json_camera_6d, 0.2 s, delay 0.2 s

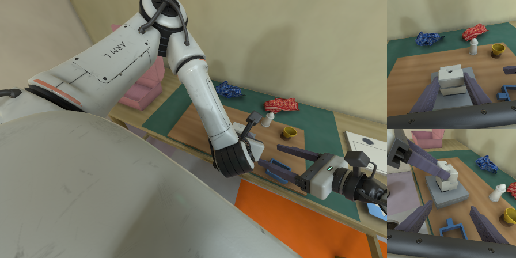R 280 93 463, -44 -18 88, 84 -42 33, 97. L 170 13 492, 35 -18 92, 90 35 -28, 60. Base. Camera 511, 0 -62 -79
{"right": {"position": [0.280, 0.093, 0.463], "rotation": [-0.312, -0.888, -0.338, 0.842, -0.423, 0.335], "gripper": 0.097}, "left": {"position": [0.170, 0.013, 0.492], "rotation": [0.269, -0.921, -0.283, 0.896, 0.347, -0.276], "gripper": 0.060}, "base": [0.000, 0.000, 0.000]}

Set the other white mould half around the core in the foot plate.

{"right": {"position": [0.280, 0.093, 0.463], "rotation": [-0.312, -0.888, -0.338, 0.842, -0.423, 0.334], "gripper": 0.097}, "left": {"position": [0.170, 0.018, 0.500], "rotation": [0.269, -0.920, -0.285, 0.897, 0.347, -0.275], "gripper": 0.054}, "base": [0.000, 0.000, 0.000]}
